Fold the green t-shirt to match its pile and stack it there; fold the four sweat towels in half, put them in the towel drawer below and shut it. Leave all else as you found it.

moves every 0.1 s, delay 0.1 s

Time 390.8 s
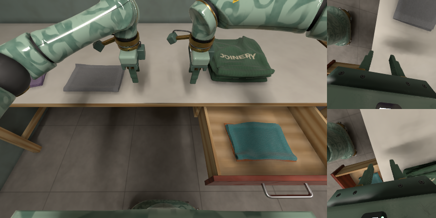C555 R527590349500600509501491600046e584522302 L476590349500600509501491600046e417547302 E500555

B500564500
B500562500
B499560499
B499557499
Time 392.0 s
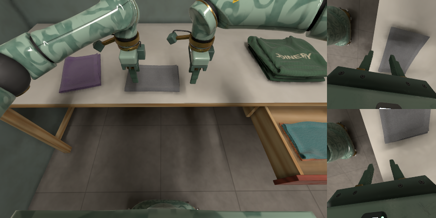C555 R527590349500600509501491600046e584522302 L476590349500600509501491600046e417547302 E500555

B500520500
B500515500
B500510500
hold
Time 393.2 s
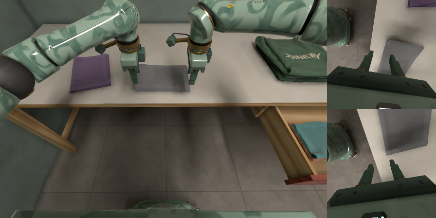C555 R526594352500600508501492600046e581525303 L475594352500600508501492600046e418550302 E500555

R496525515 L496524513
R496523513 L496523513
R497514508 L497514508
L499504502
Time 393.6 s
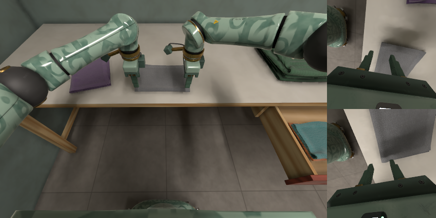C555 R524604357500600508500492600046e575533305 L473604357500600509500491600046e422556302 E500555

hold
hold
R500503502 L501503502
R500507503 L502507504
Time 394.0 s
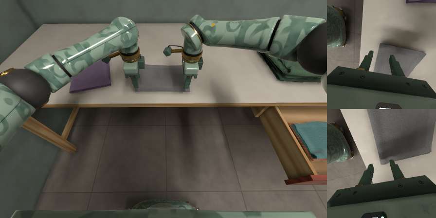C555 R524606359500600508500492600046e574534305 L473606359500600509500491600046e422557302 E500555

R500511503 L503511505
R500514504 L503513505
R499516503 L503515504
R499515503 L502516503
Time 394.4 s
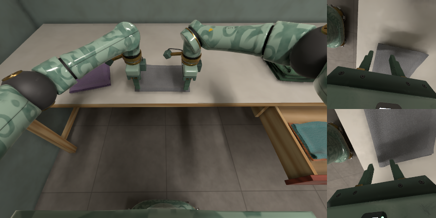C555 R524610360500600508500492600046e572537306 L474610360500600509500491600046e425559302 E500555

R500516502 L501516502
R500515500 L501515501
R500512500 L501512500
R500508500 L500508499
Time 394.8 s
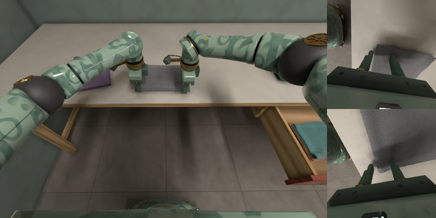C555 R524618361500600508500492600046e570542306 L475618362500600509500491600046e428562301 E500555

R500504499 L500504500
hold
hold
hold
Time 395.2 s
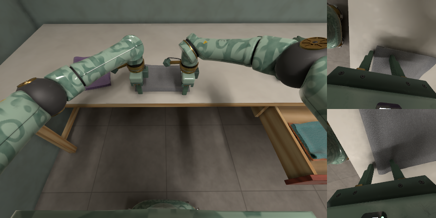C555 R524620362500600509500491600046e570543306 L475620362500600509500491600046e428563301 E500555

R500503499499499500497 L500502499499500500497
hold
L500502499499500500497
hold
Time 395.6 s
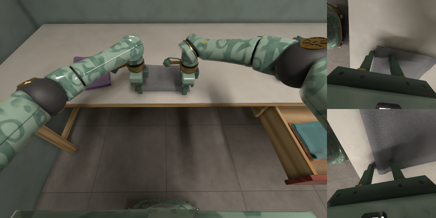C555 R524620362500600509499491600046e570543306 L475620362500600509500491600041e428563301 E500555

L500502499499500500497
R500503499499500500497
L499502499499500500497
R500503498499500500497
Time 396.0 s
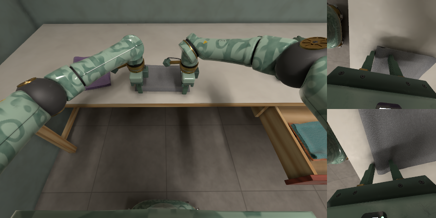C555 R524620362500600510499490600041e570543306 L475620362500600509499491600036e428563301 E500555

L499502499499500500497
R501503498499500500497
L500502499499500500497
R500503498498500500497
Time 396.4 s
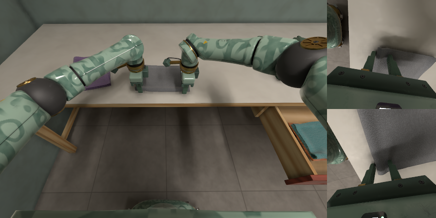C555 R524620362500599510499490599036e570543306 L475620362500600509500491600031e428563301 E500555

L500503499499500500497
R500503498499500500497
L500502498499500500497
R501503498499500500497
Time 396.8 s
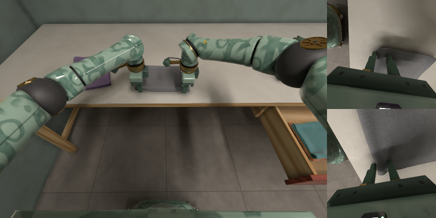C555 R524620362500600510499490600032e570543306 L475620362500600509499491600026e428563301 E500555

L499503499499500500497
R501503498499500500497
L499503499499500500497
R500504499499501500497
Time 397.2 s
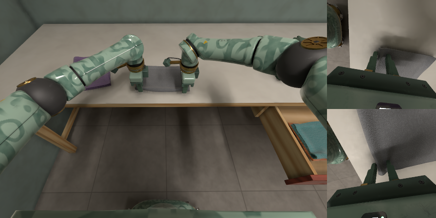C555 R524620362500600510499490599028e570543306 L475620362500600509499491600024e428563301 E500555

L500503498499500501497
hold
L500503499499500500497
hold
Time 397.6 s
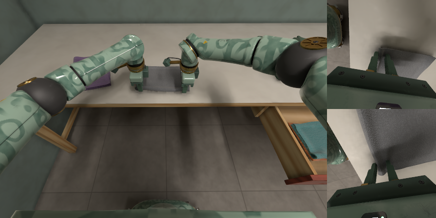C555 R524620362500600510500490600027e570543306 L475620362500600509500491600017e429563301 E500555

L499503499499500500497
hold
hold
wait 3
R501503498499500500490 L500503499499500500492
